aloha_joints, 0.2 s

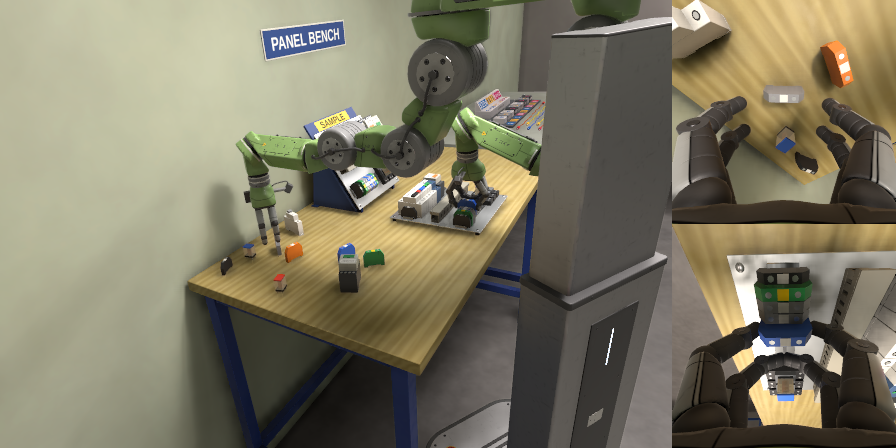R joints -23 -39 62 88 115 140 115, 374 -125 68, 9 -16 -98, 86 50 0, 48, tips 19 -30 146, 18 34 146, -18 4 138, -18 -5 138. L joints 28 27 49 16 36 -111 -4, 570 458 71, 0 0 -100, -98 21 0, 84, tips 19 50 147, 18 -50 147, -18 -50 147, -18 49 147. Torso joints 806. Base. Camera -576 737 614, 83 -36 -42, -44 -89 -10
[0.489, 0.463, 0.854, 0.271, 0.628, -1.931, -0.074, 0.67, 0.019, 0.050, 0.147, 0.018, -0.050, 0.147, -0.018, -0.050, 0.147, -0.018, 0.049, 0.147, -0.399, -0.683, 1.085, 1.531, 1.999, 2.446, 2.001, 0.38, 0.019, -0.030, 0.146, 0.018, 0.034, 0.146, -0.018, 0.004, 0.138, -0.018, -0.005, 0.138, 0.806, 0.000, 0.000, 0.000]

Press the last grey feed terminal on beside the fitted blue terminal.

[0.489, 0.463, 0.854, 0.271, 0.628, -1.932, -0.074, 0.67, 0.019, 0.050, 0.147, 0.018, -0.050, 0.147, -0.018, -0.049, 0.147, -0.018, 0.049, 0.147, -0.405, -0.658, 1.014, 1.548, 2.042, 2.390, 2.054, 0.27, 0.019, 0.017, 0.120, 0.018, -0.030, 0.103, -0.018, -0.027, 0.114, -0.018, 0.027, 0.114, 0.807, 0.000, 0.000, 0.000]
